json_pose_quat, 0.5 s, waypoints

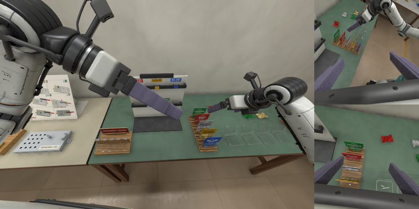R 548 -284 961, 50 8 -86, 16 -99 0, 128. L 351 23 1162, 14 -74 -66, -76 -51 40, 128. Base. Head 7 45. Camera 151 10 1357, 71 8 -70, 12 -99 0
{"right": {"position": [0.548, -0.284, 0.961], "rotation": [0.021, -0.962, -0.076, -0.263], "gripper": 0.128}, "left": {"position": [0.351, 0.023, 1.162], "rotation": [0.341, 0.836, -0.362, 0.231], "gripper": 0.128}, "base": [0.000, 0.000, 0.000], "head": [0.117, 0.779]}

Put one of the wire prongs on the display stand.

{"right": {"position": [0.545, -0.259, 0.940], "rotation": [0.022, -0.961, -0.080, -0.263], "gripper": 0.096}, "left": {"position": [0.355, 0.047, 1.120], "rotation": [0.297, 0.875, -0.314, 0.219], "gripper": 0.089}}
